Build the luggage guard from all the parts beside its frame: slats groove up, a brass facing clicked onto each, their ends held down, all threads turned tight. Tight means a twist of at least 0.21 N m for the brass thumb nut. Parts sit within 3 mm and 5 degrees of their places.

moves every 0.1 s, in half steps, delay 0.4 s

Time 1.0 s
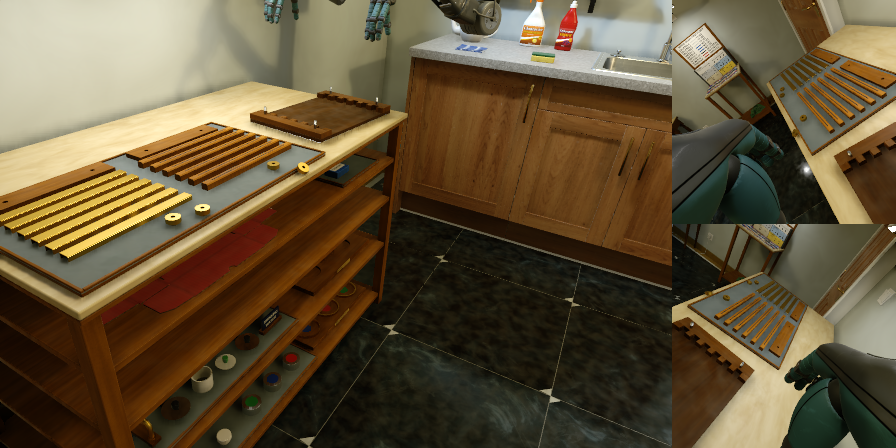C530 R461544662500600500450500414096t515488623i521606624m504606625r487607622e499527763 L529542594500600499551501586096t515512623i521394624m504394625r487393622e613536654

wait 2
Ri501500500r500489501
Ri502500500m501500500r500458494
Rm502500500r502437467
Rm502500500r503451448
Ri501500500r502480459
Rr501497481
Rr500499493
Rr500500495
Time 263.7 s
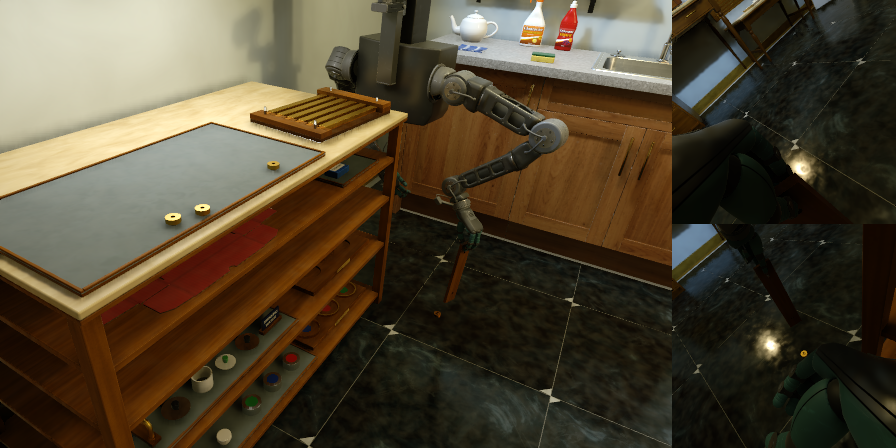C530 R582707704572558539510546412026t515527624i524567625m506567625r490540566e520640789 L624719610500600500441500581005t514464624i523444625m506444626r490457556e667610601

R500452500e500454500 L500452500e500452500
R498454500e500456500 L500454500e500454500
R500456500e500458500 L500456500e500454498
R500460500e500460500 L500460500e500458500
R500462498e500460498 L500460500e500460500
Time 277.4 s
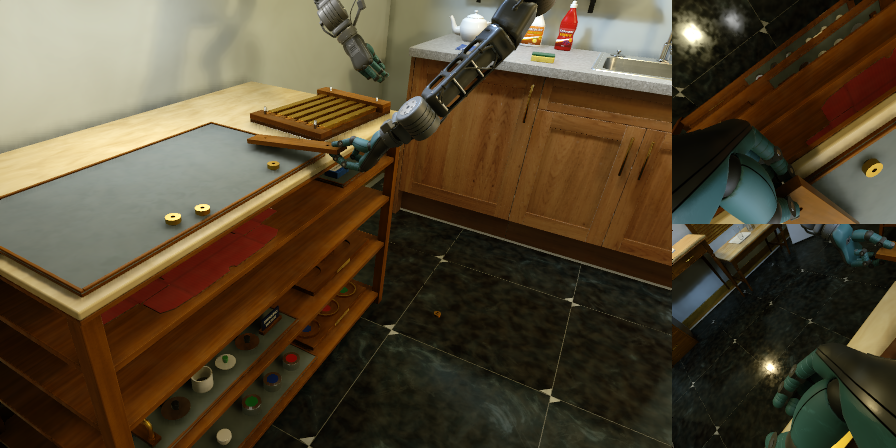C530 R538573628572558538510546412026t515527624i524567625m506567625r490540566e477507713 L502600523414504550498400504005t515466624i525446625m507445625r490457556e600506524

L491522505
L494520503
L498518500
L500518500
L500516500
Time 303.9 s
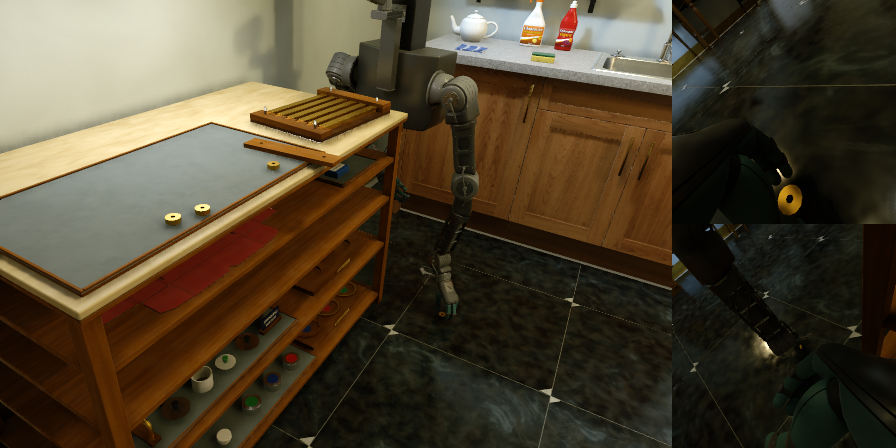C530 R583714704572558538510546412026t515527624i524567625m506567625r490540566e521647790 L622812626498600504457496590042t515482625i524425625m507425626r490460566e625675647

hold
hold
hold
hold
hold
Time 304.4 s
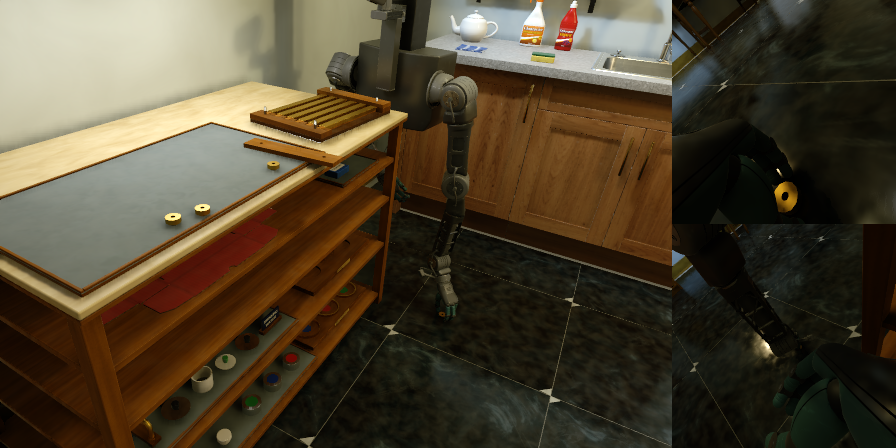C530 R583714704572558538510546412026t515527624i524567625m506567625r490540566e521647790 L622814627498600504457496590042t515482625i524425625m507425626r490460566e617676649

hold
hold
Lt500494500i500505500m500505500
hold
Lt500494500i500505500m500506500
Lt500495500i500505500m500506500
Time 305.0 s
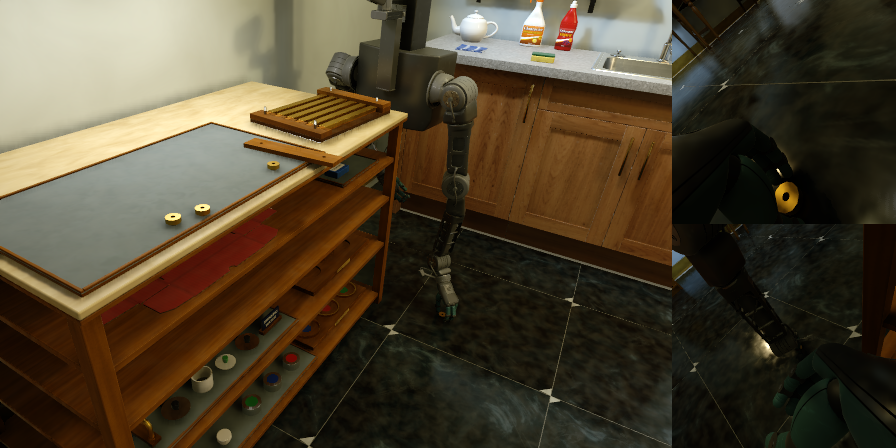C530 R583714704572558538510546412026t515527624i524567625m506567625r490540566e521647790 L622814627498600504457496590042t515482625i524425625m507425626r490460566e617676649

Lt500495500i500505500m500506500
Lt500495500i500505500m500506500
Lt500500499i500505500m500501500
Lt500495499i500502500m500502499
L500500500t501487497i499503499m499505498r500500498
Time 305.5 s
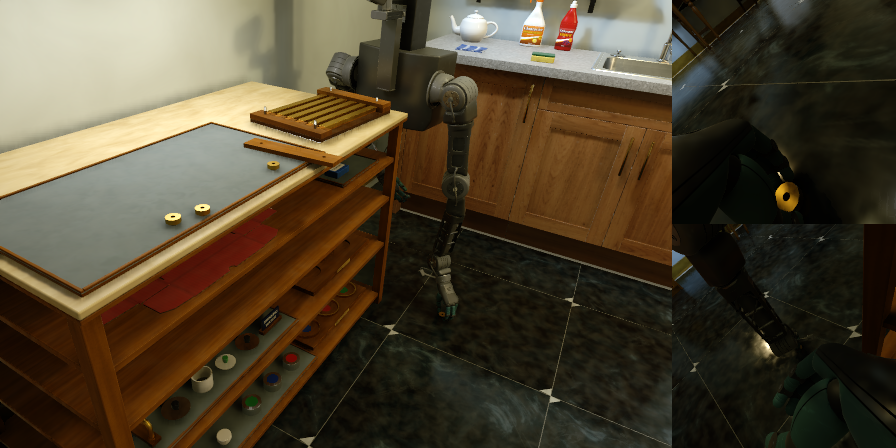C530 R583714704572558538510546412026t515527624i524567625m506567625r490540566e521647790 L622814627498600504457496590028t515475625i524431625m507432626r490460566e617676649

Lt502483496i499505498m499507497r500500497
Lt501487497i499505498m500506498r500500497
Lt501487497i499508498m500507498r500500497
Lr500500497
L500494502m500507497r500500497
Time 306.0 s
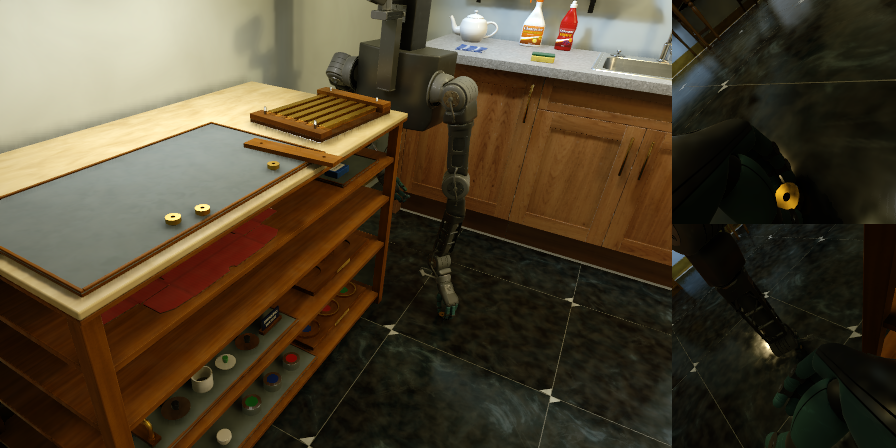C530 R583714704572558538510546412026t515527624i524567625m506567625r490540566e521647790 L622814626498600504457496590023t515473624i524435626m506435626r490460566e617676649

L500486502t501486496r500500497e555490500
L504478499r500499497e571484499
L504470497t501485496e574480495
L502458500r500499498
L498446500t502484495i499508497m500508497r500499498
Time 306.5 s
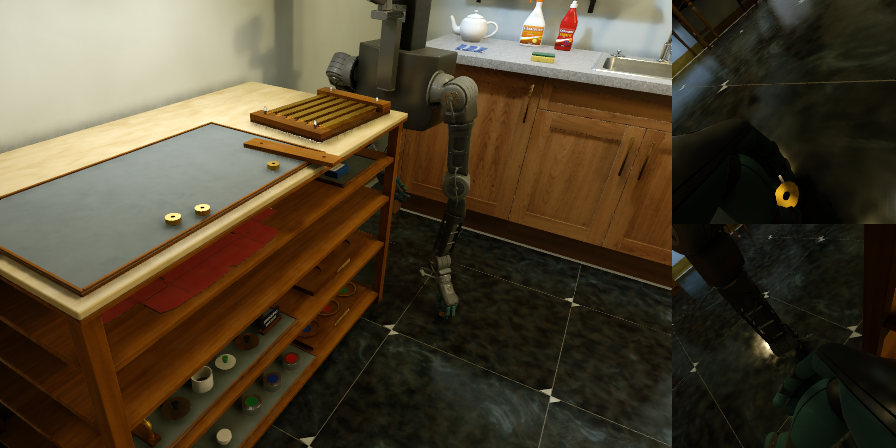C530 R583714704572558538510546412026t515527624i524567625m506567625r490540566e521647790 L622814626498600504457496590022t515472625i524435626m506436626r490460560e619676649

L498440500t502482495i499509497r500499499
L500440502r500498499
L500442502
L498448500
L498462500
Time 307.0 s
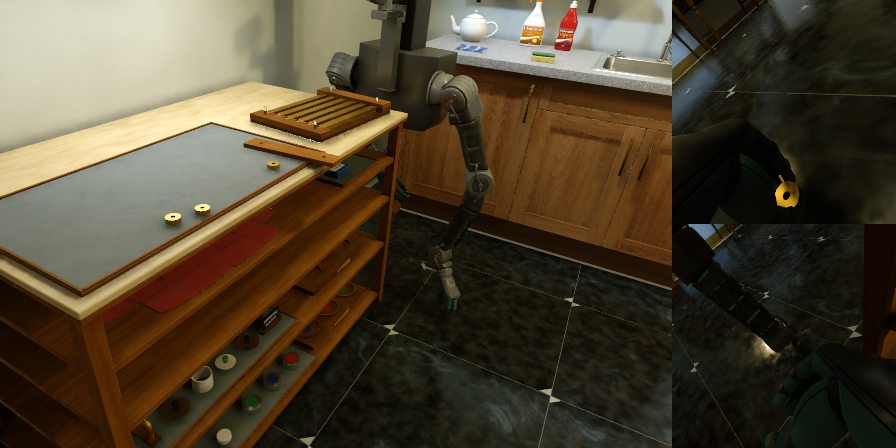C530 R583714704572558538510546412026t515527624i524567625m506567625r490540566e521647790 L622804626499600504457496590021t515472624i524435625m506436625r490458556e639670647

L498476500e518484487
L500488500
L500496498
hold
hold
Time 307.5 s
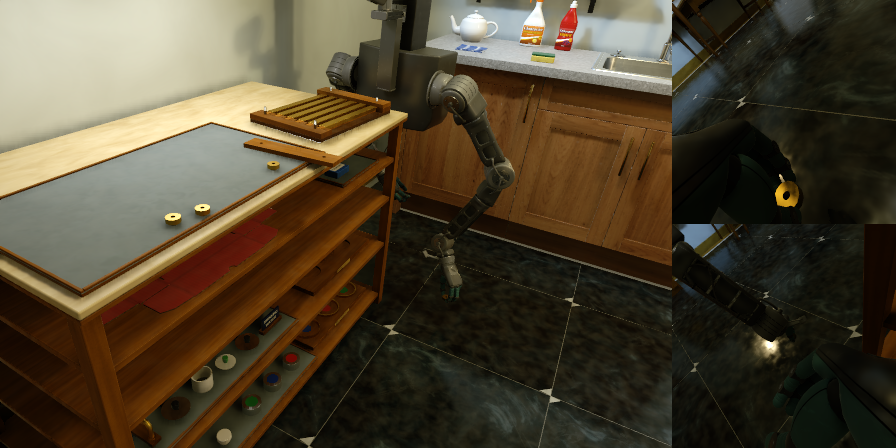C530 R583714704572558538510546412026t515527624i524567625m506567625r490540566e521647790 L622791626499600504457496590021t515472624i524435625m507436625r490456555e653662645

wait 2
R500496500 L500496500
R500490500e500492500 L500490500e502490500
R500484500e500482500 L500484500e500482500
R500478500e500476500 L500476500e498476500
R500472500e500470500 L500470500e500470500
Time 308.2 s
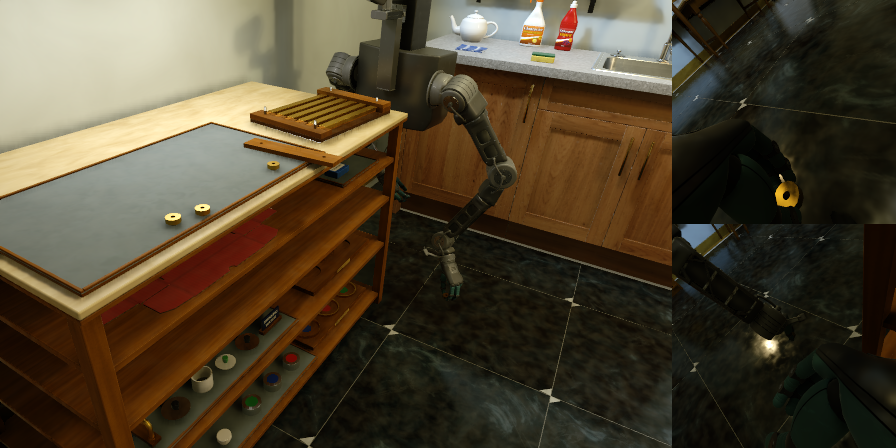C530 R583714704572558538510546412026t515527624i524567625m506567625r490540566e521647790 L622789626498600504457496590021t515472624i524435625m507436625r490456555e654661643

R500464500e500464500 L500464500e500462500
R500458500e500458500 L500458500e500458500
R500452500e500454502 L500452500e504454499
R500446500e500454502 L500446500e508450499
R500448500e500454502 L502448500e506452499
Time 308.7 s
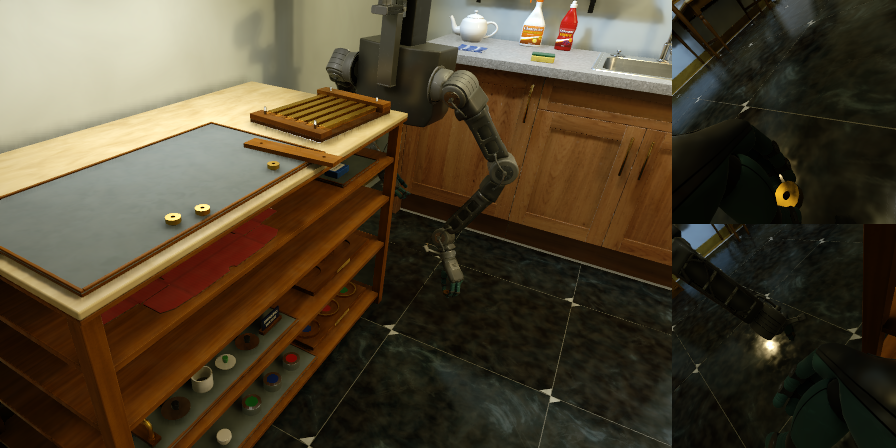C530 R583709704572558538510546412026t515527624i524567625m506567625r490540566e521642790 L622784626498600504457496590021t515472624i524435625m507436625r490456555e655656643

R502454500e500456500 L502454500e504454499
R500458500e500458500 L500458500t503483495i498510497e500458500
R500458500e500458500 L500458500e500458500
R500458500e500456500 L500456500e500456500
R500456500e500456500 L500456500e500456500
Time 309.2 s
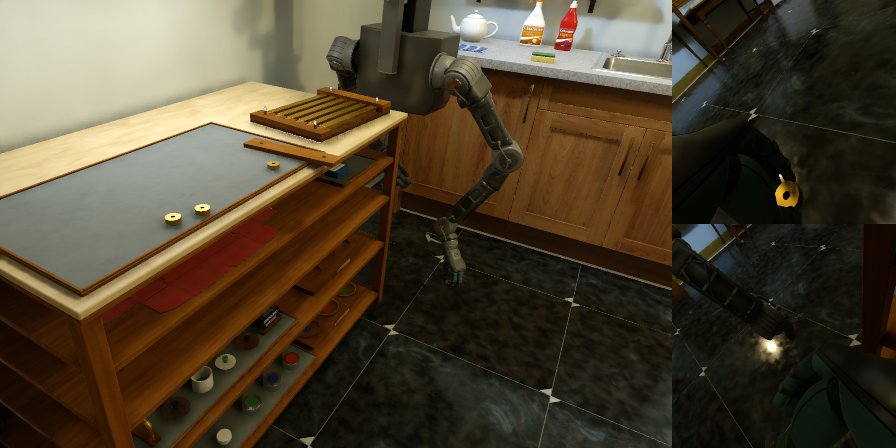C530 R583696704572558538510546412026t515527624i524567625m506567625r490540566e521631790 L622772626498600504457496590021t515472624i524435625m507436625r490456555e656644643

R500458500e500458500 L500458500e498458500
R500458500e500458500 L500458500e500458500
R500458500e500458500 L500458500e500458500
R500458500e500458500 L500458500e500458500
R500460500e500458500 L500460500e498458500
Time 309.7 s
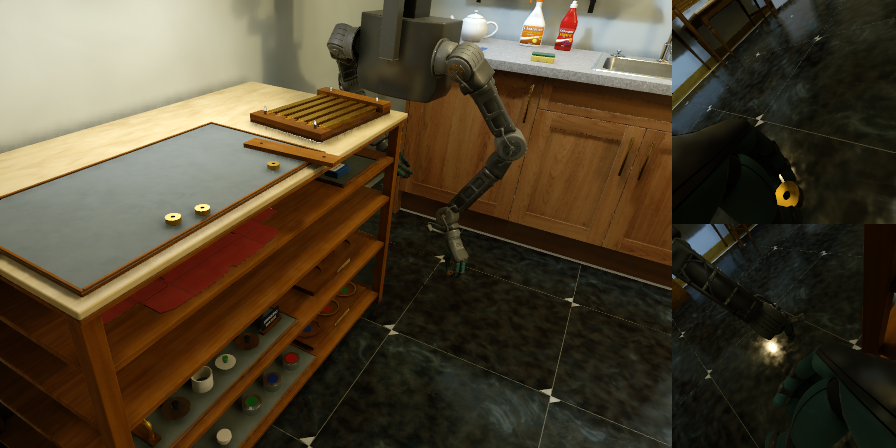C530 R583685704572558538510546412026t515527624i524567625m506567625r490540566e521620790 L622760626498600504457496590021t516472624i524435625m507436625r490456555e656633643

R500456500e500456500 L500456500e500456500
R500456500e500456500 L500456500e500456500
R500458500e500458500 L500456500e500456500
R500460500e500458500 L500458500e500458500
R500458500e500458500 L500458500e500458500
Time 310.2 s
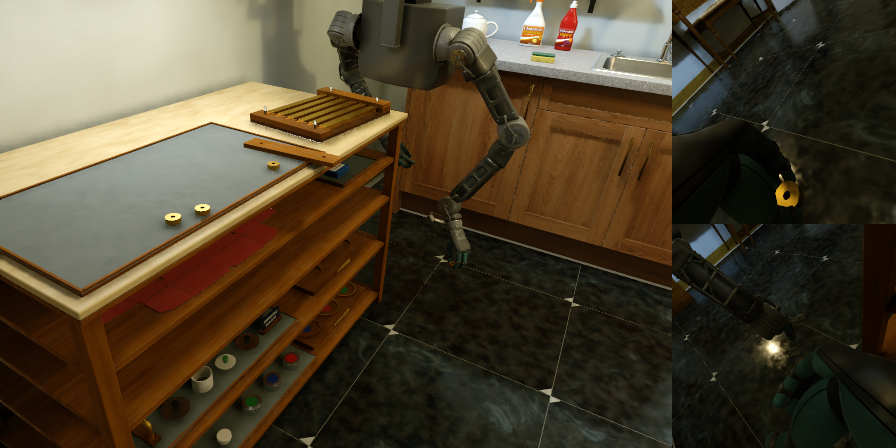C530 R583674705572558538510546412026t515527624i524567625m506567625r490540566e521609790 L622750626498600504457496590021t516472624i524435625m507436625r490456555e656622643

R500458500e500458500 L500458500e500458500
R500454500e500458500 L500456500e502456500
R500458500e500458500 L500460500e500458500
R500458500e500458500 L500458500e500458500
R500458500e500458500 L500456500e500456500
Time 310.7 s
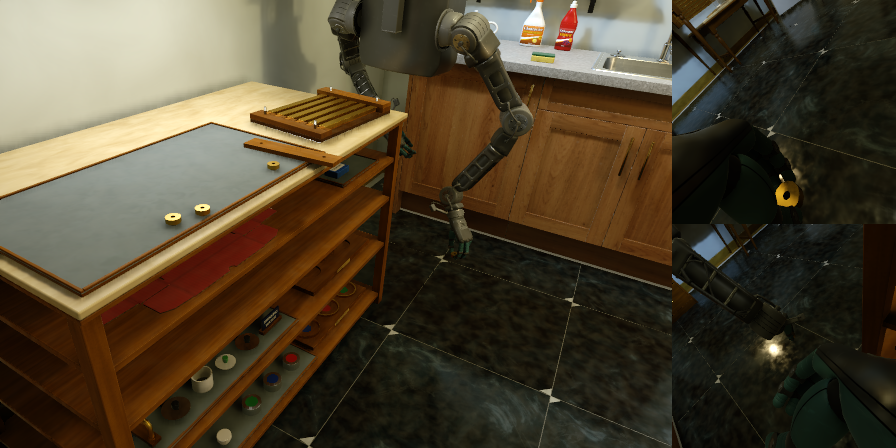C530 R583663704572558538510546412026t515527624i524567625m506567625r490540566e521598790 L622738626498600504457496590021t516472624i524435625m507436625r490456555e656611643

R500458500e500458498 L500456500e500456500
R502458500e500458500 L500456500e500456500
R500458500e500458500 L500458500e500458500
R500456500e500458500 L500458500e502456500
R500458500e500458500 L500460500e500458500
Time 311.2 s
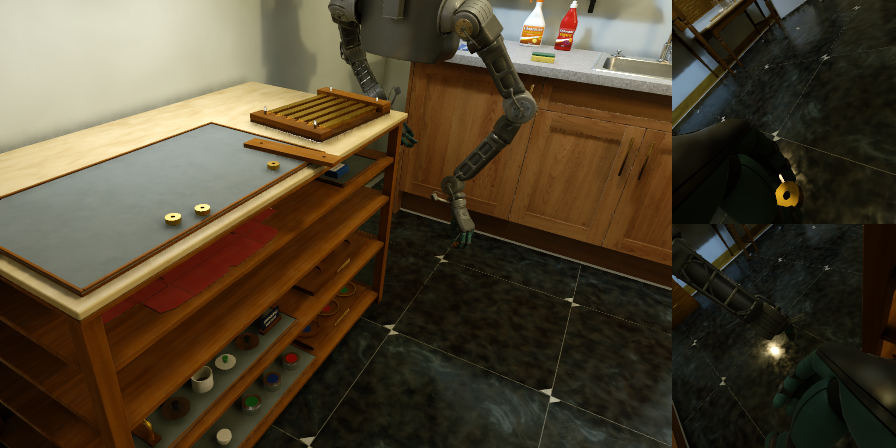C530 R583652704572558538510546412026t515527624i524567625m506567625r490540566e521587790 L622727627498600504457496590021t516472624i524435625m507436625r490456555e656600643

R500458500e500458500 L500458500e500458500
R500460500e500458500 L500458500e500458500
R500458500e500458500 L500458500e500458500
R500456500e500458500 L500456500e500456500
R500456500e500456500 L500456500e500456500
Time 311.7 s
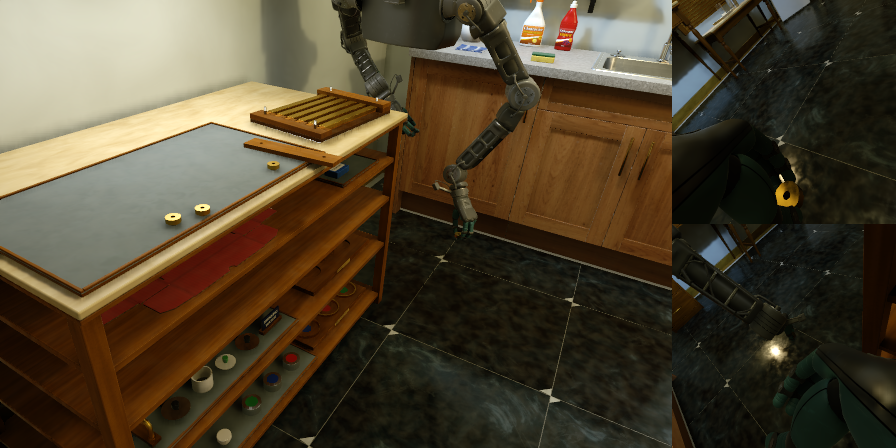C530 R583641705572558538510546412026t515527624i524567625m506567625r490540566e521576790 L622716627498600504457496590021t516472624i524435625m507436625r490456555e656589643

R500458500e500456500 L500458500e500456500
R500458500e500458500 L500458500e500458500
R500458500e500460500 L500458500e500458500
R500460500e500460500 L500458500e500458500
R500462500e500460498 L500460498t501482495i498510497e498458500
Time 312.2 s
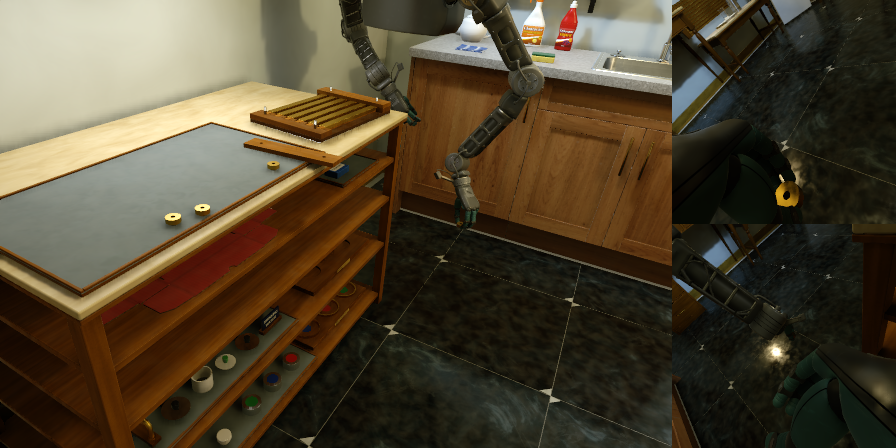C530 R583630704572558538510546412026t515527624i524567625m506567625r490540566e521565790 L622705627498600504457496590021t516472624i524435625m507436625r490456555e656578643

R500464500e500460498 L500464500e494460501
R500468500e499462496 L500470500e490464504
R500476500e500470498 L500476500e494472503
R500484500e500482498 L500482500e498482500
R500490500 L500490500
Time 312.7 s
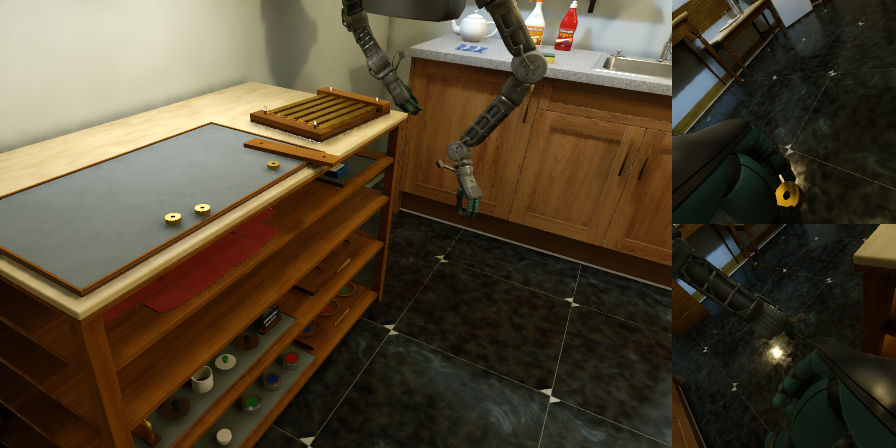C530 R583619705572558538510546412026t515527624i524567625m506567625r490540566e521554790 L622695627498600504457496590021t516472624i524435625m507436625r490456555e656567643

hold
R500498500
L500498500
hold
hold
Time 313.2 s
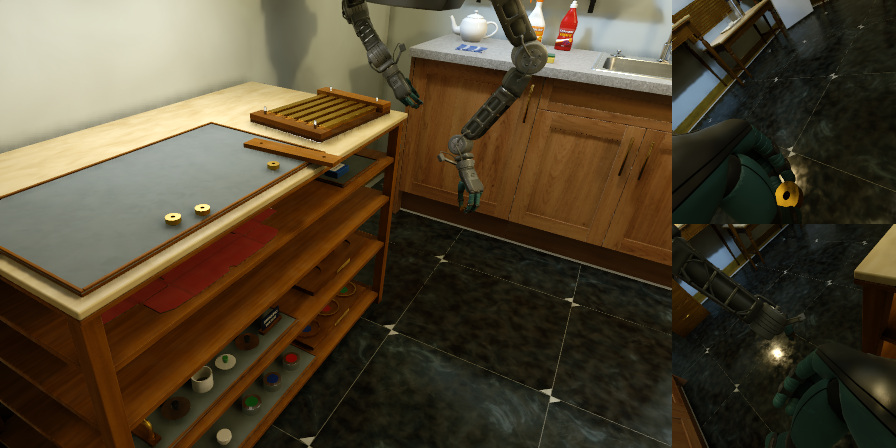C530 R583614704572558538510546412026t515527624i524567625m506567625r490540566e521547790 L622689626498600504457496590021t515472624i524435625m507436625r490456555e654561643

R500498500 L500496500
R500490500e500488500 L500488500e500488500
R500476500e500474500 L500476500e500476500
R500462500e500462500 L500464500e498462500
R500454500e500456502 L500454500e502454500
R500444500e500450502 L500444500e510448498
R500448500e500454502 L500448500e508450499
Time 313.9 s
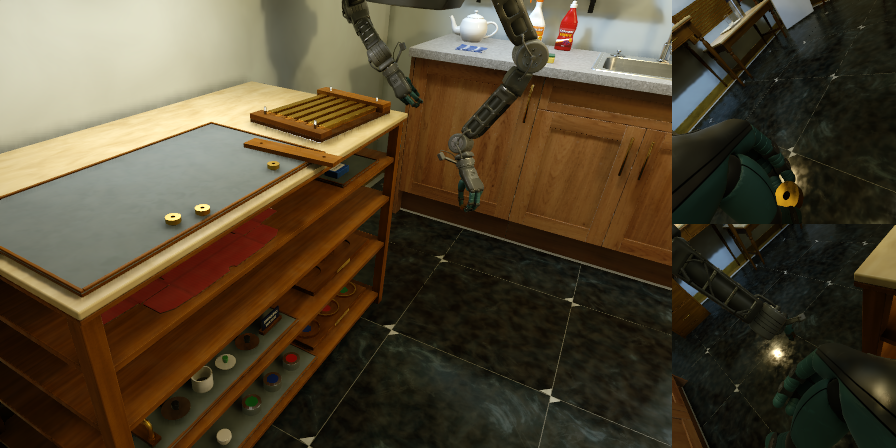C530 R583612704572558538510546412026t515527624i524567625m506567625r490540566e521547790 L622688626498600504457496590021t515472624i524435625m507436625r490456555e655560643

R500454500e500456502 L502454500e504456499
R500458500e500458500 L500458500e502458500
R500460500e500458500 L500458500e500458500
R502458500e500458500 L500458500e500458500
R500458500e500458500 L500458500e500458500
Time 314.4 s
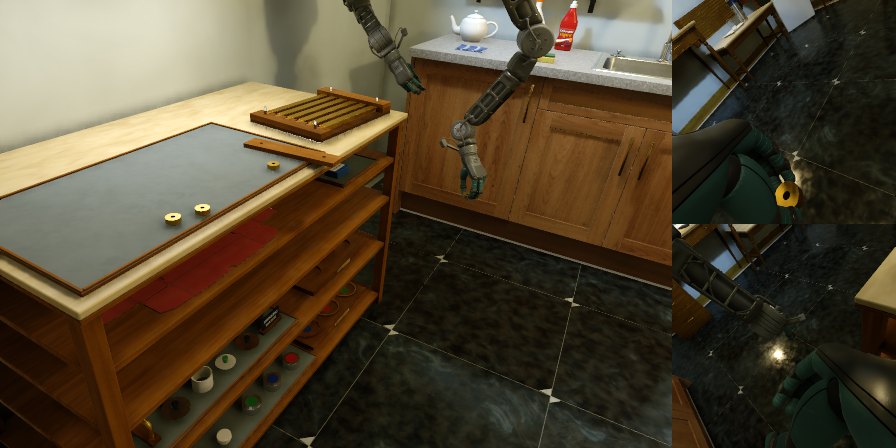C530 R583600704572558538510546412026t515527624i524567625m506567625r490540566e521535790 L622675627498600504457496590021t515472624i524435625m507436625r490456555e656548643

R500456500e500458500 L500456500e502458500
R500458500e500458500 L500458500e502458500
R500460500e500458500 L500460500e500458500
R500460500e500458500 L500460498e498458500
R500458500e500458500 L500458500e500456500
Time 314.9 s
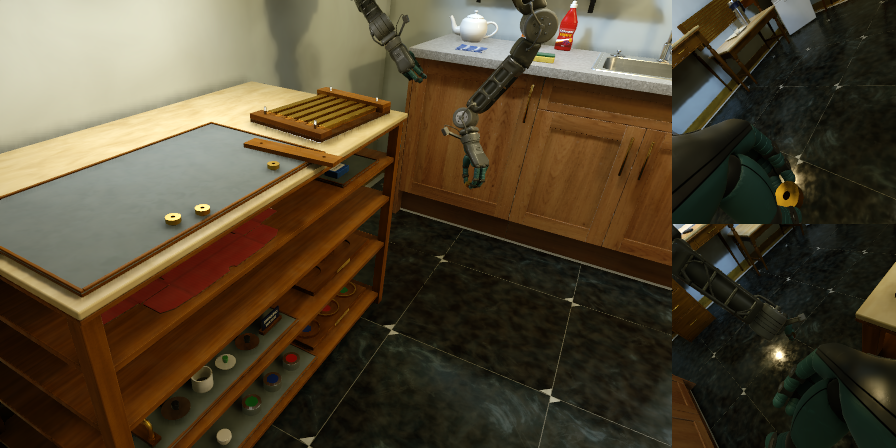C530 R583589704572558538510546412026t515527624i524567625m506567625r490540566e521525790 L622664627498600504457496590021t515472624i524435625m507436625r490456555e656538643

R500458500e500458500 L500458500e500458500
R500462500e500460498 L500462500e496460501
R500472500e499462496 L500472500e490466502
R500484500e499478496 L500484500e492480501
R500496500
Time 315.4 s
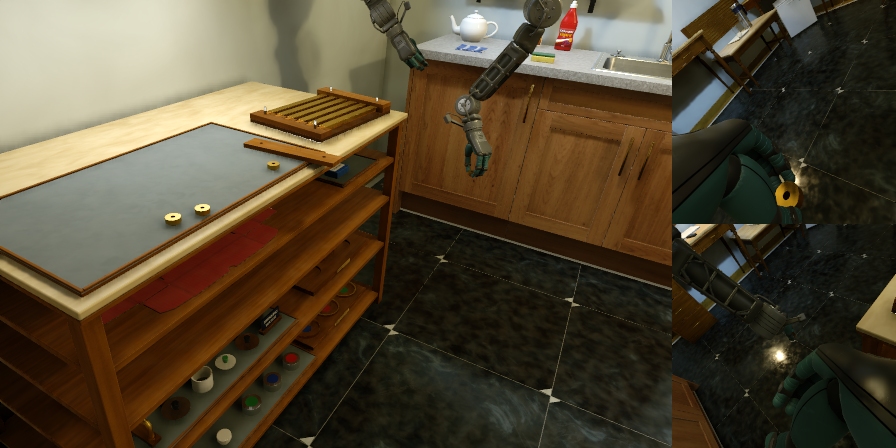C530 R583578704572558538510546412026t515527624i524567625m506567625r490540566e521514790 L622654626498600504457496590021t515472624i524435625m507436625r490456555e656527643

hold
hold
hold
R496498499 L498496500
R481498493499502504500 L494480501500504500500
